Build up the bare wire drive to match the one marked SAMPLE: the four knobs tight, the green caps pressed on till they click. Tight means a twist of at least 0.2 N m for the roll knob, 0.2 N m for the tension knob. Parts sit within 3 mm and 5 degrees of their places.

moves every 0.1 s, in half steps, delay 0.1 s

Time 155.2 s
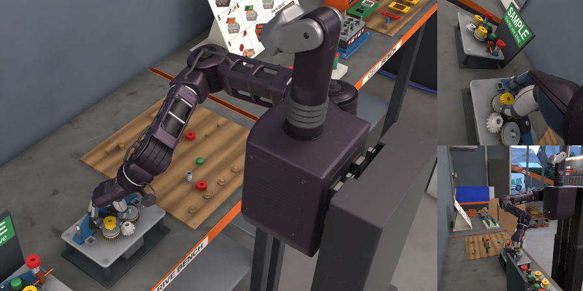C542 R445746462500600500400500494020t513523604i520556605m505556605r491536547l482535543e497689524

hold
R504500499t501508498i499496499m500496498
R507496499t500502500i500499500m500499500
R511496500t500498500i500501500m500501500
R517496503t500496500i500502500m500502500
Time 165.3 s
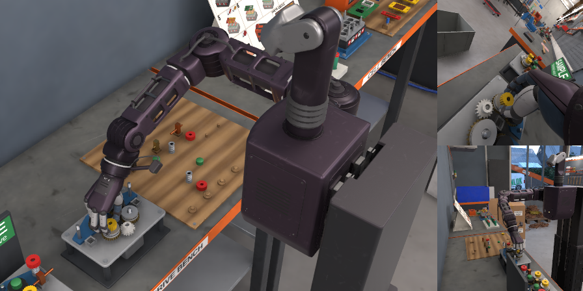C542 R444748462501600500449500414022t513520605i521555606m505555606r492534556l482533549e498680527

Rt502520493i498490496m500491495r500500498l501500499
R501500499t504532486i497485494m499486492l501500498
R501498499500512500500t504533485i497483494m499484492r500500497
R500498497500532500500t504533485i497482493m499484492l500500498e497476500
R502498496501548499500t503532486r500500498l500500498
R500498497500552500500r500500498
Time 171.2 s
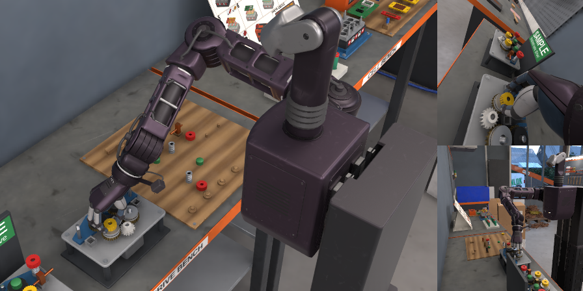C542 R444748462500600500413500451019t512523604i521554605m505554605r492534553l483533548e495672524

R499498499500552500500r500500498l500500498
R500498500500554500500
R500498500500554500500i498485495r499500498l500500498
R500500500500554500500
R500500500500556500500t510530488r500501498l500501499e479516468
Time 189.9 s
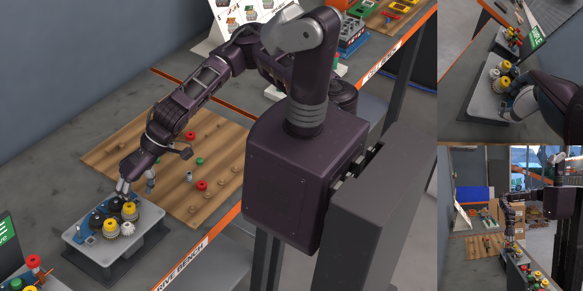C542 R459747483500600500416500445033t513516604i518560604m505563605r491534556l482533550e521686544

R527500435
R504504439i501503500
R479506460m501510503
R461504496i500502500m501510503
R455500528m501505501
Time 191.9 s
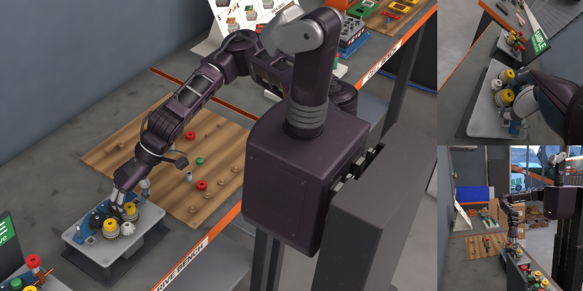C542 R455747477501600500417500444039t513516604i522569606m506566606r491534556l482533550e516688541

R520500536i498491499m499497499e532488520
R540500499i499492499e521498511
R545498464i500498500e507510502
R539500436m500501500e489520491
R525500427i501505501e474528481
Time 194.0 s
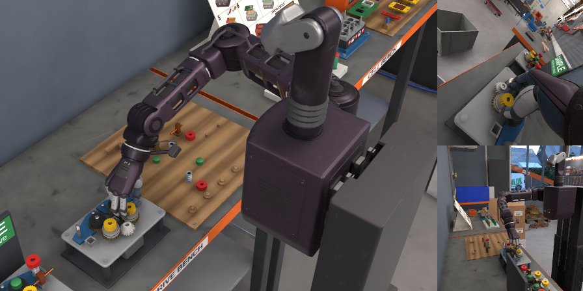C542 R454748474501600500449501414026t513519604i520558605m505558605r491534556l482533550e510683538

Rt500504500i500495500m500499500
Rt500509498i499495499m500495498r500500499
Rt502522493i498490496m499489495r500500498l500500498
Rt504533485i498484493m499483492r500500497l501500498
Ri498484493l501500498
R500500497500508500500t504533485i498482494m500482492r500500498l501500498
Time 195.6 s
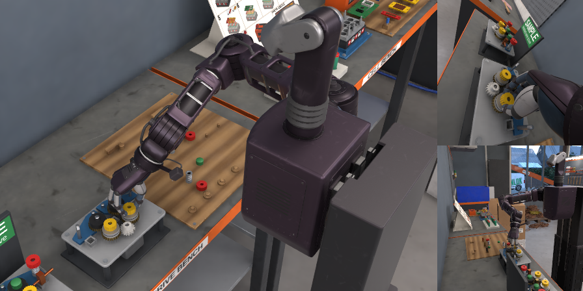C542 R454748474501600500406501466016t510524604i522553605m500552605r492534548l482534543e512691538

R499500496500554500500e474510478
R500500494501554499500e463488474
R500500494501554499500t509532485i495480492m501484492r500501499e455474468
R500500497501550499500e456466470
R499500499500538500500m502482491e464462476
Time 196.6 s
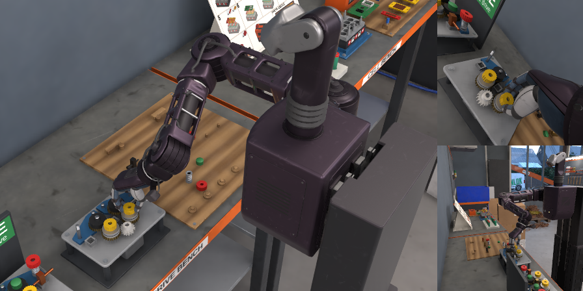C542 R454748474500600499406500534018t509524604i521554605m506555605r492536547l482535543e498683527

R502500496499536499500
R502500496499540499500e462436448
R502500496500528500500t515533484
hold
Rt518533483
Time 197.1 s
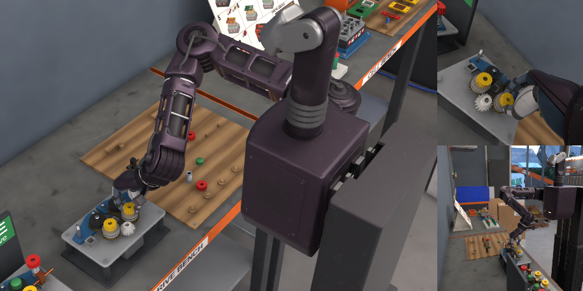C542 R453748474500600499417500556017t507524604i521553605m507555605r492536547l482535543e491671518

R501500499500500500500
hold
hold
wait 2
Rt516533484
R500498497t509516495i498491497m498491497e497494494
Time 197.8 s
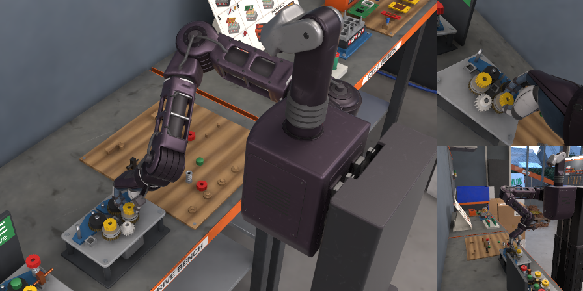C542 R454748474500600499417500556018t509524604i521554605m507555605r492536547l482535543e491671518

Rt500499500i500501500m500500501e496482493
R501496499t500498500i500503500m501502500
R501496499t501496500i500504500m501504499e496480490
R501496499t503493500i500507500m500508499r500500501l500500501e495478486
R500494497t504494500i499506499m499507499r500499503l500499502e495474486
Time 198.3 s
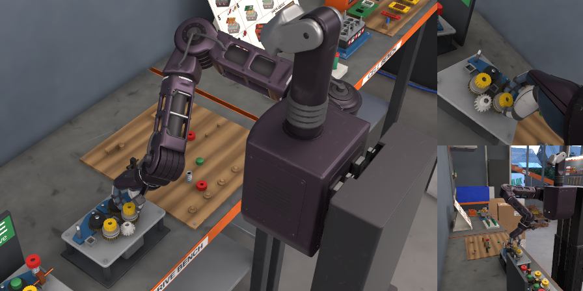C542 R454747474500600499418500557025t508520604i521558605m507558605r492536547l482535543e490668517

R500484497t503497501i499504500m499503500r500497504l501498505e498466486
R500472497t502500501i499501500m499499500r500499505e503460492
R501462499l500500503e507460496
R501460499t501501500r500500502l500500501e509456495
R501468499r500500502l500500501e506458489
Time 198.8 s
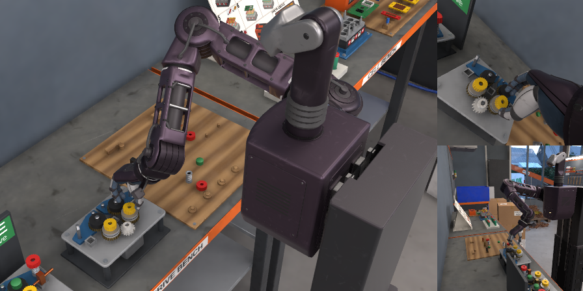C542 R454742474500600499418500557033t512516605i520562605m506562605r492534553l482533548e490660514

R500478497l500500501e505466487
Rr500500502l500500501e502482493
Rl500500501
hold
hold
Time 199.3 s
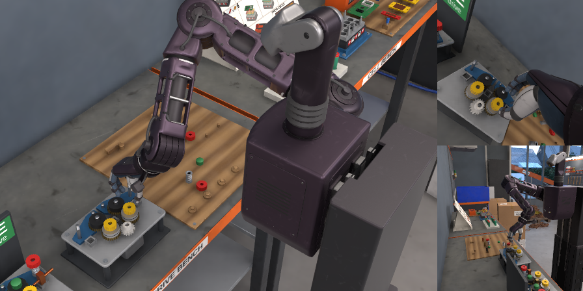C542 R454738474500600499418500557033t512517604i520562605m506562605r492534555l482533549e491653512

hold
Rt500499500i499501500
Rt500493501i498508501m499493497
Rt500484501i496517501m499481483
Rt501477500i496520500m499476467
Rt501480498i495518497m500484464
Ri498510497m500494478
Ri498504498m501498491
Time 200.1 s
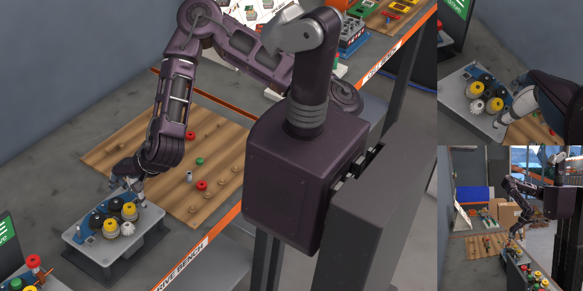C542 R454738474500600499418500557054t513494605i515585605m504537573r492534555l482533549e491653512

Rm501500496
hold
R504500507t500511501i499488500
R506502524500502500500
R512502549500510500500t500514501i500490500
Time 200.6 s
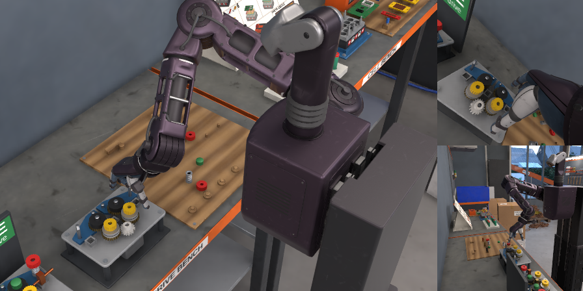C542 R454738475500600499418500557055t513492604i513583606m506537562r492534555l482533549e491653513

R517504571500522500500t500511500i500490500e530498541
R521506584500532500500t500511500i500488500e531498539
R519506580500538500500t500511500i500489500
R518506576501540499500t500509500i500492500
R518506573501538499500t500509500i500494500
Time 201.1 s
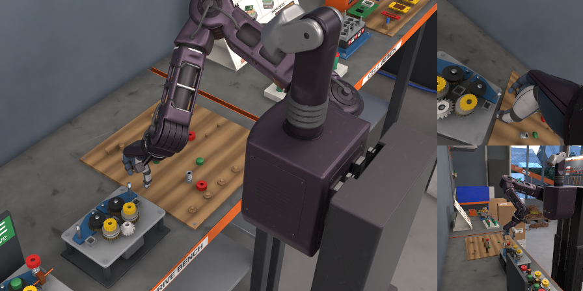C542 R458739491499600499430500572026t513512605i513563606m506537562r492534555l482533549e498653522

R517506574501538499500t500500499i500495499
R518506573500538500500t500513497i502483496m500500499r500500499l501500499e521490516
R518504573503540500500t500504499i501496499m499500500r499500500l500500501e518480511
R517502571503540500500t501515496i502488496m500500499r500500499l500500499e519486512
R517504571501540499500t500498501i499508502m500500501r500500501l500500501e523502522
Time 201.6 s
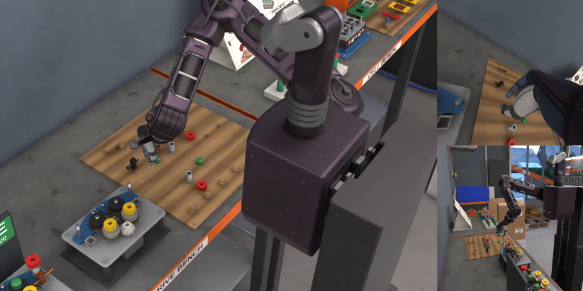C542 R462741510499600499458500591006t513524603i514549603m505537562r492534555l482533549e504652528

R517504574500540500500e526506525
R518506576500538500500e526508525
R518506573500538500500
R518506573501538499500
R517504571501540499500
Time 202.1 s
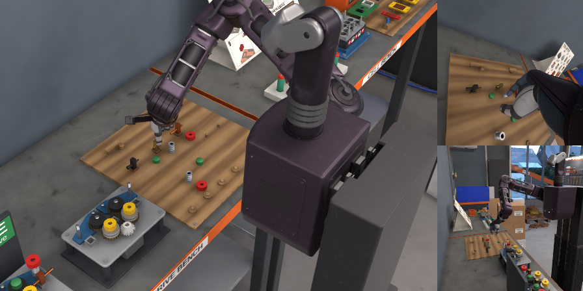C542 R466742529499600499490501599011t513523604i513556605m505537563r492534556l482533550e511653534

R517504571501540499500
R518504573503540500500e516512515
R517504574503538500500e515512513
R517504574500538500500e515514513
R517506571500538500500
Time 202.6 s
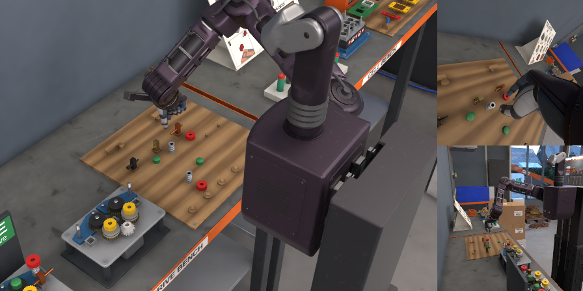C542 R471743547500600500523500597012t513522604i513556605m505537563r492534556l482533550e515657539

R517510569500540500500
R515516560501538499500
R512526549501534499500
R510536534503526500500
R508546523501518501500
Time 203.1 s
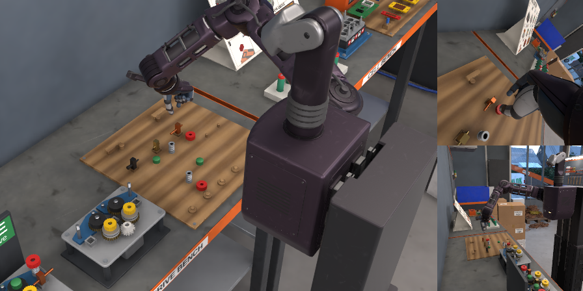C542 R475747564501600500553500585012t513522604i513556605m505537563r492534556l482533550e517664541

R504542513501510501500
R501532504
R500516500
R500506497
R500500497500500500500
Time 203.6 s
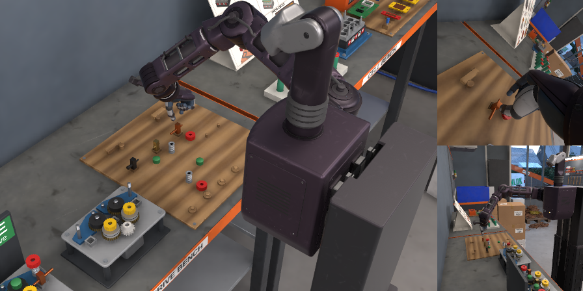C542 R475756568500600500560500580012t513522604i513556605m505537563r492534556l482533550e515671541

hold
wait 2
R502508496
R502520493e493508495
R502530493
R502530493500498500500
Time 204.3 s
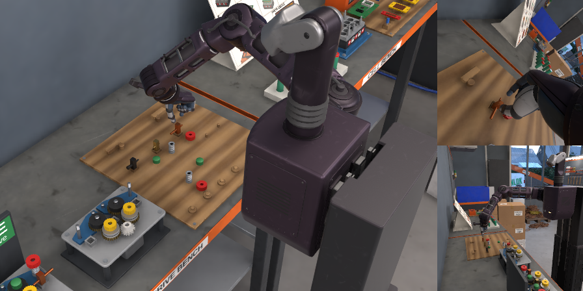C542 R476758567500600500560500580012t513522604i513556605m505537563r492534556l482533550e514673541

R502526496
R503516497
R501508499
hold
hold
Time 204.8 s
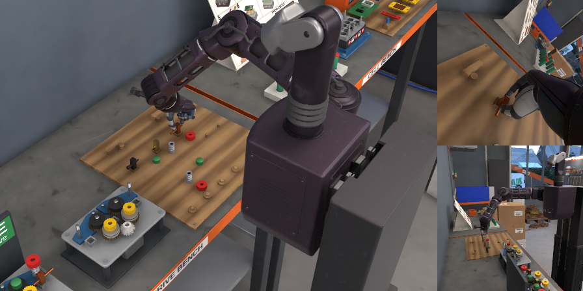C542 R476764567500600500559500580012t513522604i513556605m505537563r492534556l482533550e513676540

hold
hold
hold
R500496497
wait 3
Rt500504500i500495500
hold
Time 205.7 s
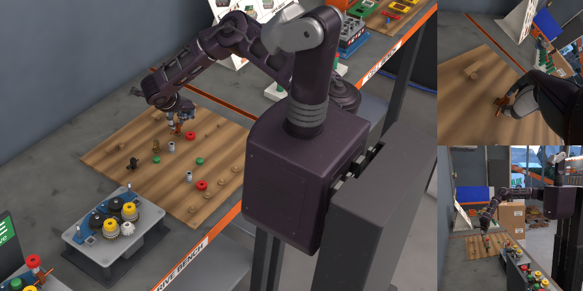C542 R476764567500600500559500580011t513522604i513556605m505537563r492534556l482533550e513676540

Rt499504500i500495500
Rt499504500i500494500
Ri501495500
Rt500504500i501494500
Rt501503499i501495498r500500499
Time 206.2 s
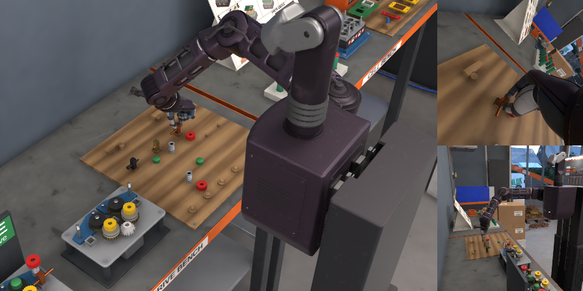C542 R476764567500600500559500580003t512527605i513549606m505537563r492534556l482533550e513676540

Rt501507497i501491496m500500498r500500498l500500498
Rt501511496i501489495m500500497r500500497l501500498
Ri501491497
R503488497m500500497r500500498l501500498
R502468496i502490497r500500498
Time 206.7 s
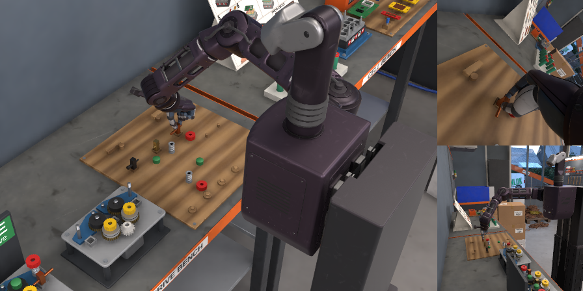C542 R476764567500600500559500580002t512528604i513548605m505537560r492534553l483533548e513676540

R499444493500496500500m500500497r500500498l500500498
R495426483500486500500
R495428474500476500500t502510497m500500497r500500498l500500498e517440503
R494448470500468500500e517446501
R494468467500462500500
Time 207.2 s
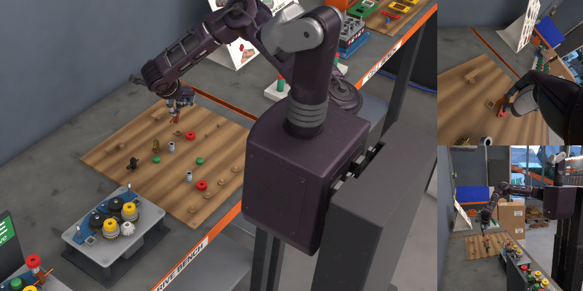C542 R475750564500600500550500587002t512528604i514548606m505537556r492533550l482533545e517666542

R493480469500460500500i501490496m500500498r500501498l500501499
R493486466500460500500
R492488464500458500500
R492490461500458500500
R492490461500460500500m500501499r499501499l500501499
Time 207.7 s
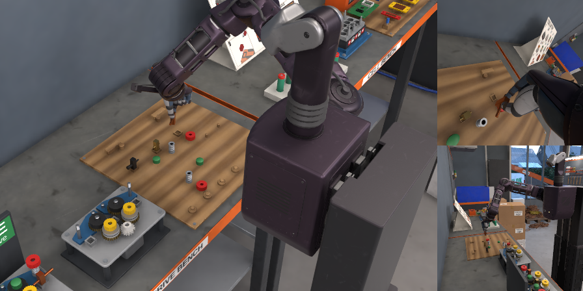C542 R473746556500600500517500598002t513528604i514548605m506537554r492534548l482534544e520659542

R493490460500460500500e519498509
R492490461500460500500
R492490461500460500500
R492490461500458500500e519502509
R493490460500458500500e526508514
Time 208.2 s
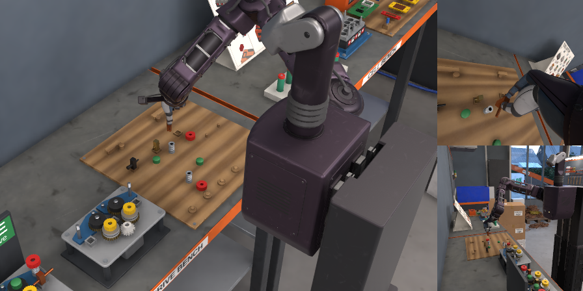C542 R471744547500600500483500599002t513528604i513548605m506538553r491535547l482535543e523657543

R493490460499460501500e525508512
R492490461499460501500e526512514
R492490461500460500500e522516512
R492490461500458500500e528520515
R492490461500458500500e525518512
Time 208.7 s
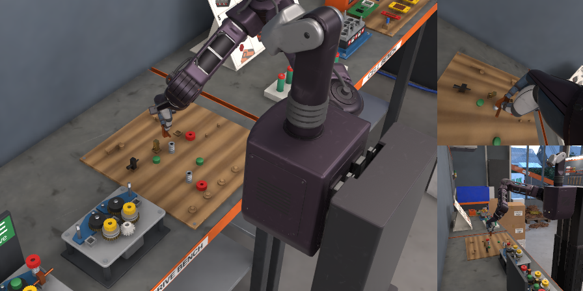C542 R469742538500600500450500587002t513528604i513548605m506538553r491535547l482535543e529660546

R492490461500460500500e526522514
R492492461500460500500e521520511
R492492461499460501500e525522512
R492490461499460501500e522514509
R492490461500458500500e511504503
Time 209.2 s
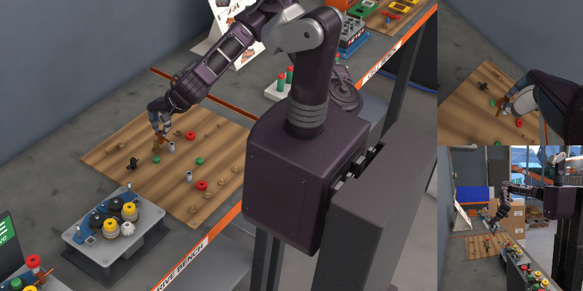C542 R467740529500600500424500565002t513528604i513548605m506538553r491535547l482535543e534664549

R492490461500458500500e506494500
R492490461500458500500e506490500
R492490461499460501500e504490499
R492490461499460501500
R490490460500460500500e501500501
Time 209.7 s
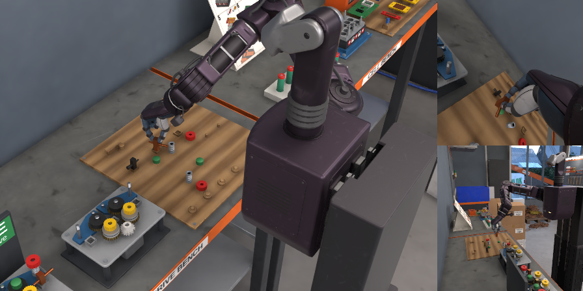C542 R465737521500600500406500534002t513528604i513548605m506538553r491535547l482535543e536664549

R490490460500458500500e501504501
R490490460500460500500
R492492459500460500500
R490490457500460500500
R490490457499458501500
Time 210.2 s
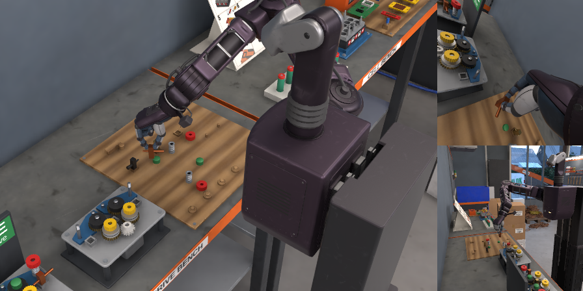C542 R462735511500600500400500500002t513528604i513548605m506538553r491535547l482535543e534663548

R492492459499458501500
R492492459500460500500e481486491
R490494460500460500500e476492489
R492494461500460500500e478500491
R493496463500460500500e482496492
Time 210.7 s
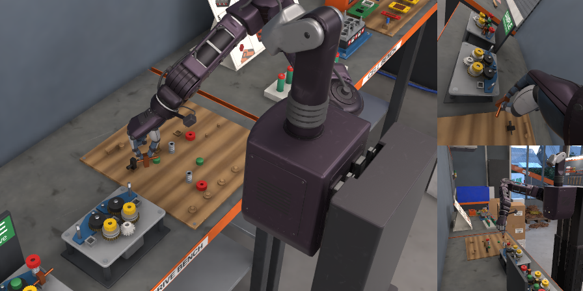C542 R460734502500600500406500466002t513528604i513548605m506538553r491535547l482535543e529659546

R493496463500458500500e480504494
R492496464500458500500e480506494
R492498464500458500500
R493500463500458500500
R492508459500460500500
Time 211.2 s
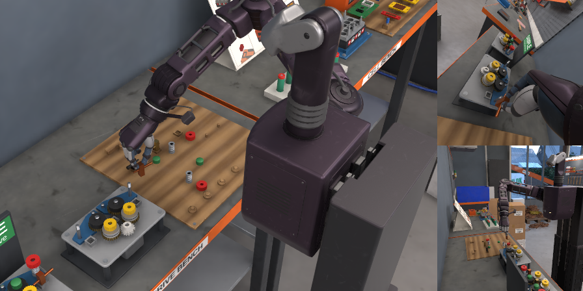C542 R458733493500600500424500436002t513528604i513548605m506538553r491535547l482535543e524660544

R490518457499464501500
R493532463500472500500
R495546474500484500500
R499548487
R500536494
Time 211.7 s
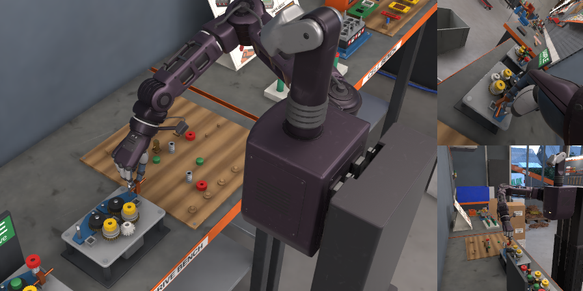C542 R456740486501600500441500420002t513528604i513548605m506538553r491535547l482535543e517669542

R500522497e494504497
Re493496495
hold
hold
hold
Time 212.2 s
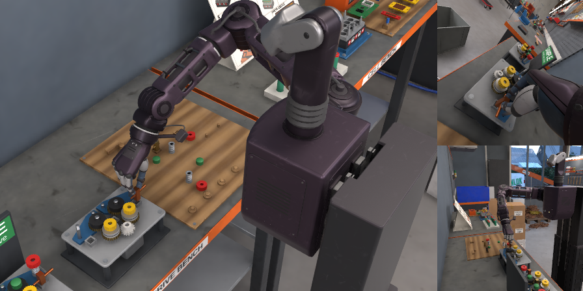C542 R456744486500600500440500420002t513528604i513548605m506538553r491535547l482535543e515671541

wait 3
R500502497
R499506496
R499510496
R497510497
R497512497
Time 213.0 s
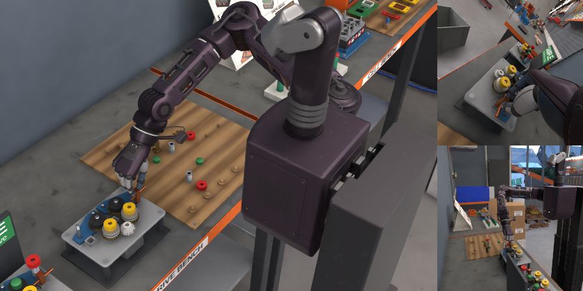C542 R456746485500600500440500420002t513528604i513548605m506538553r491535547l482535543e515672541

R497512497
R500512497
R500508497500502500500
hold
hold
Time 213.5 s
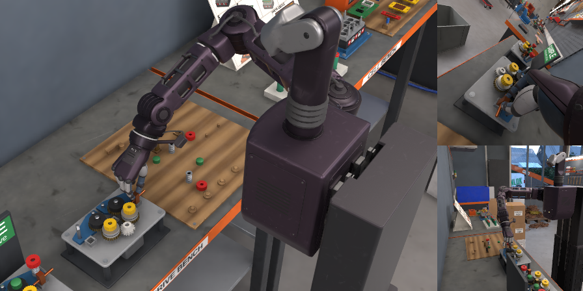C542 R455749485500600500440500420002t513528604i513548605m506538553r491535547l482535543e514674541

hold
hold
Rt502508498i501493497r500501499
Rt501503499i501498499r500501500
R500498497t500499500i500501500r500499500
R500496497t500497500i500503500r500499500
